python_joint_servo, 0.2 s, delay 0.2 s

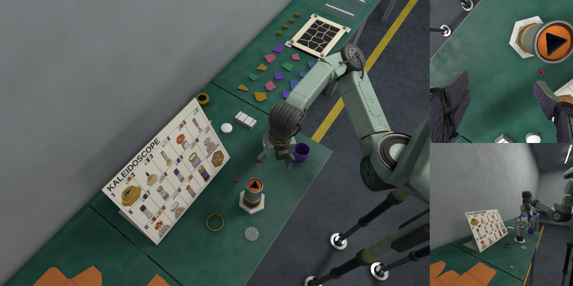R joints 44 105 -64 129 -61 98 136, 517 144 176, -1 2 -100, 70 71 1, 80. Torso joints 617. Base. Camera 357 626 1088, 34 -40 -85, -80 -61 -3
arm.servo_j([0.762, 1.840, -1.117, 2.246, -1.059, 1.714, 2.368])
arm.gripper.move(0.080)
torso.move(0.617)
base.move(0.000, 0.000, 0.000)

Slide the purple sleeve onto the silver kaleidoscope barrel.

arm.servo_j([1.120, 1.729, -1.150, 2.380, -1.080, 1.706, 1.958])
torso.move(0.616)
